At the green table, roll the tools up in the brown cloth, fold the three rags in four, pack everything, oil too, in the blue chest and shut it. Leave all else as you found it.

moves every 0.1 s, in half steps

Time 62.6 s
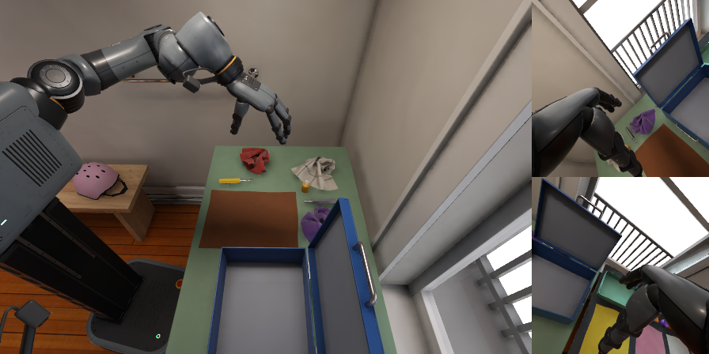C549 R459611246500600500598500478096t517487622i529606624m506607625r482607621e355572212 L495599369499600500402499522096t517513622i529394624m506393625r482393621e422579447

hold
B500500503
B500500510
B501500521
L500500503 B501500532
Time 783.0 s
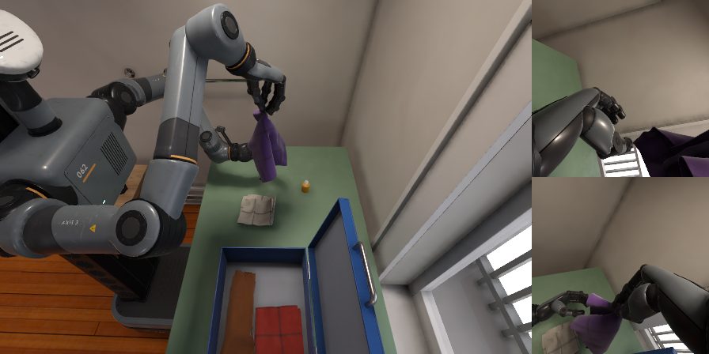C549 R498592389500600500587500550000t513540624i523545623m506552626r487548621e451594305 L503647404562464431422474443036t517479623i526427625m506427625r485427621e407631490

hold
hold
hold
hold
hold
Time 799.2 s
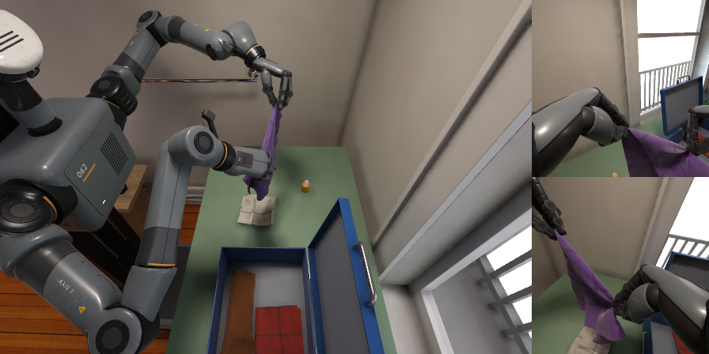C549 R492627369506589546599500488000t514541623i524549624m506555625r487555622e437630274 L508605407508582443405523521000t516460624i524449625m506452625r487452621e405583489

Rt503478501i502522501m500518499r498521500 L501494504522498505500
Ri502516499m500511499r499510498 L501492504522498505500
Rt500494500r500504499 L500494503523498502500
R500500500501500502500r500501499 L500494503523496502500
R497502497503502500500 L501494502524496504500
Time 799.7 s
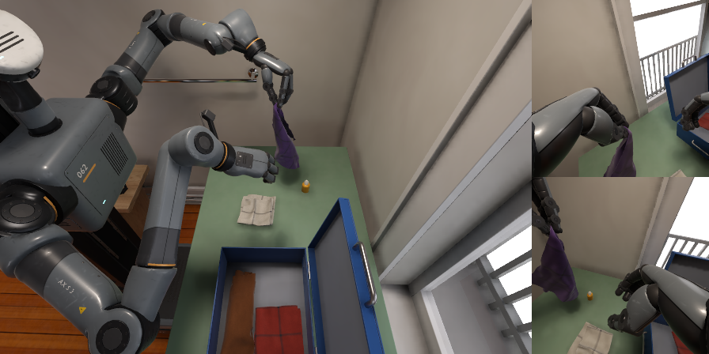C549 R492627369505588546599500488037t517520624i526574624m506574624r485574621e437630274 L508604408506592461404515522000t516460624i524449625m506452625r487452621e410581487

R496504493504504499500 L503496500524496504500
R495510488507506499500 L502496499524496504500
R492514484512508498500 L500496500525496505500
R488518479516512497500 L500496500527496504500
R488522476517514496500 L500498500527494504500
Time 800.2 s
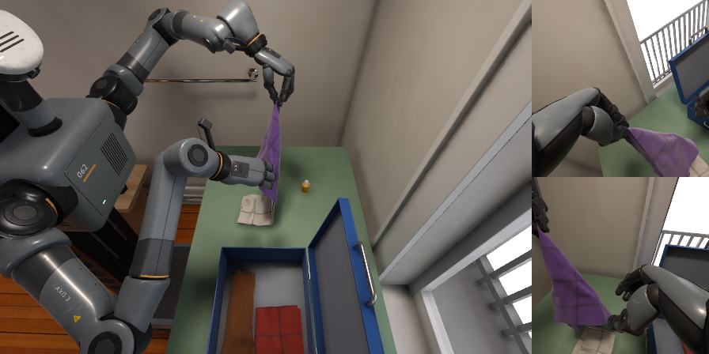C549 R490630366510584553598500481038t517520624i526574624m506574624r485574621e431635270 L508603409503599483403506521000t516460624i524449625m506452625r487452621e417579483

R486526480517516496500 L500498500527494504500
R486526486516516497500 L501498502528494503500
R486526493516516497500 L503498503528492503500
R486526499516518494500e469530494 L501500502529492504500
R486528502516518494500e472530497 L502500499531492503500
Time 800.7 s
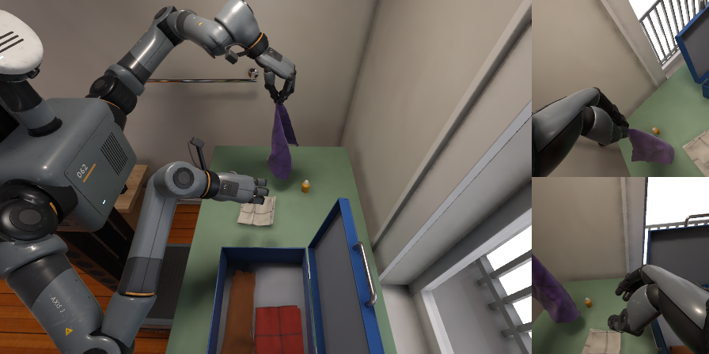C549 R487636363522574564594500467038t517520624i526574624m506574624r485574621e422644266 L508603411500600509401498516000t516460624i524449625m506452625r487452621e424576477

R484528500513518494500 L502500499531490503500e529480466
R484528500513520494500 L502500499534490503500
R483526498513520494500 L502502499534490503500
R484528500513520494500 L503504497533490502500
R486530502512520493500 L502502499534488500500
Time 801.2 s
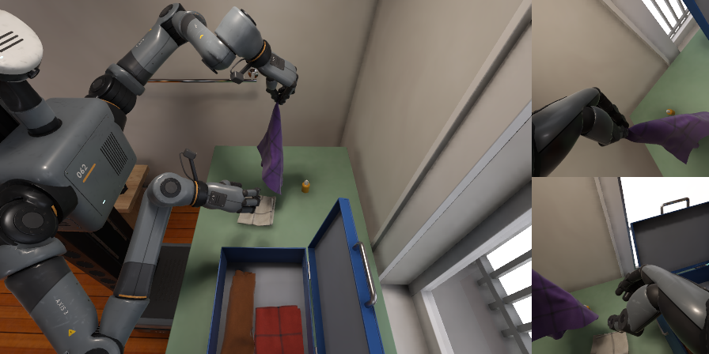C549 R483643363538564567587501450038t517520624i526574624m506574624r485574621e414653268 L509603412495592538400493505000t516460624i524449625m506452625r487452621e432572467

R487530503514520491500 L502502499534488500500
R487528506514518491500 L502502499534488500500
R488530510511518491500 L503502500534488500500e524486454
R490530513511518491500 L504502499536486499500e517478452
R493526516509516492500 L503504500534484497500e515474449
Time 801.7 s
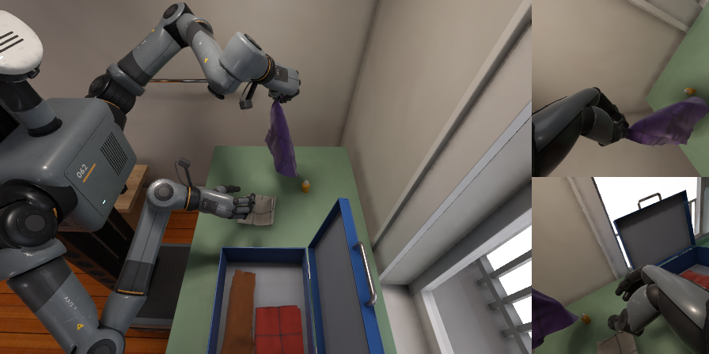C549 R481650365554552566577501436038t517520624i526574624m506574624r485574621e408663273 L509603413489576564401493491000t516460624i524449625m506452625r487452621e439569456

R494520515508512494500 L503504500532484497500e509472448
R493516511505508496500 L503504500532484497500e508474447
R495510507503506497500 L503502500529486497500e508478447
L500500500519492497500
L500500500
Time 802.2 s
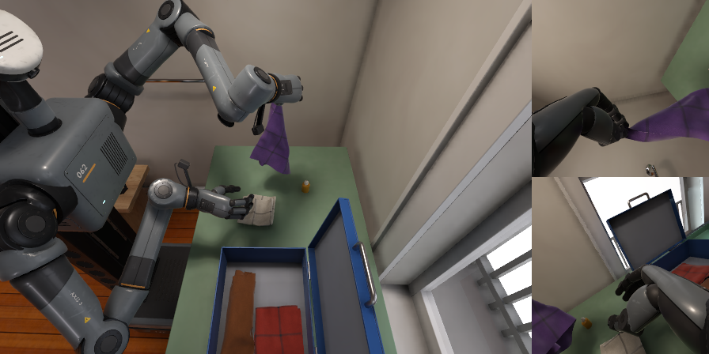C549 R480654367561547564572501430038t517520624i526574624m506574624r485574621e406666277 L510603413482558580403500478000t516460624i524449625m506453624r487452621e441563443

hold
hold
R500500500
hold
hold
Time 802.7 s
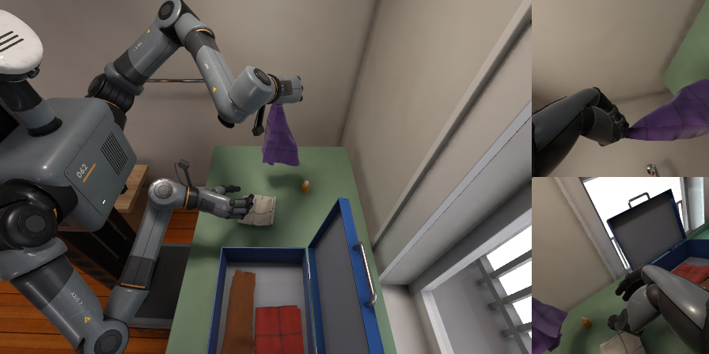C549 R480653367561547564572501431038t517520624i526574624m506574624r485574621e406666277 L510603413482557580403500478000t516460624i524449625m506453624r487452621e441563443

hold
hold
hold
hold
hold
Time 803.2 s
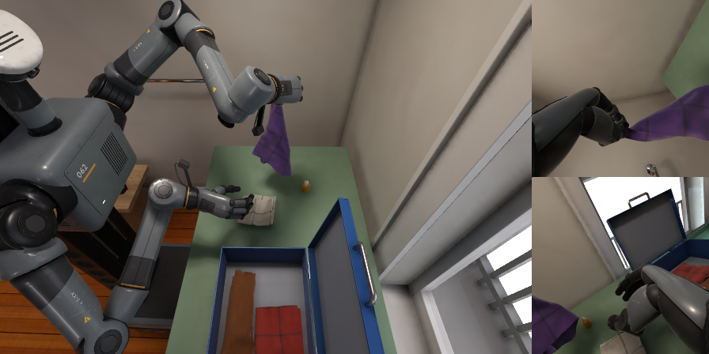C549 R480654367561547564572501431038t517520624i526574624m506574624r485574621e406666277 L510603413482558580402500478000t516460624i524449625m506453624r487452621e441563443

hold
hold
hold
hold
hold
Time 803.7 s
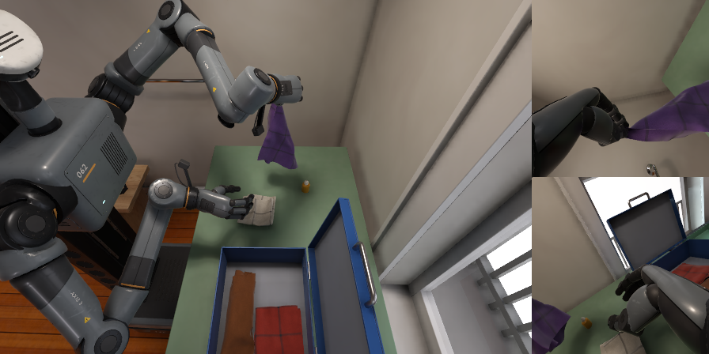C549 R480654367561547564572501431038t517520624i526574624m506574624r485574621e406666277 L510603413482558580402500478000t516460624i524449625m506453624r487452621e441563443

hold
hold
hold
hold
hold
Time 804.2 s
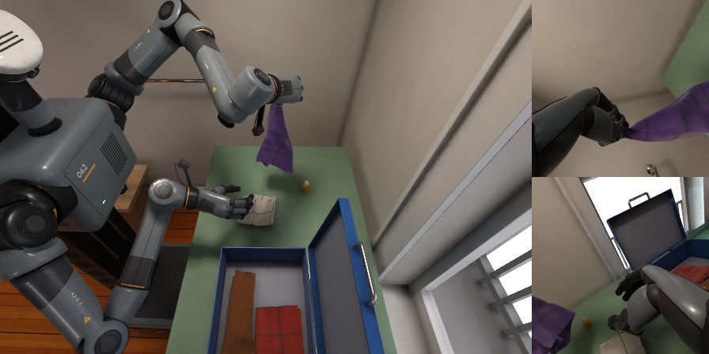C549 R480654367561547564572501431038t517520624i526574624m506574624r485574621e406666277 L510603413482558580402500478000t516460624i524449625m506453624r487452621e441563443

hold
hold
hold
hold
hold
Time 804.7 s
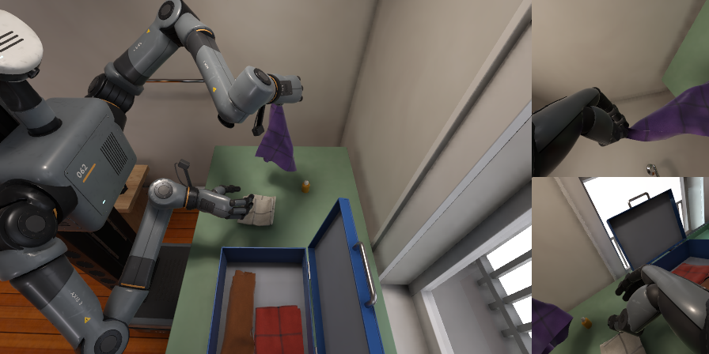C549 R480654367561547564572501431038t517520624i526574624m506574624r485574621e406666277 L510603413482558580402500478000t516460624i524449625m506453624r487452621e441563443

hold
hold
hold
hold
hold
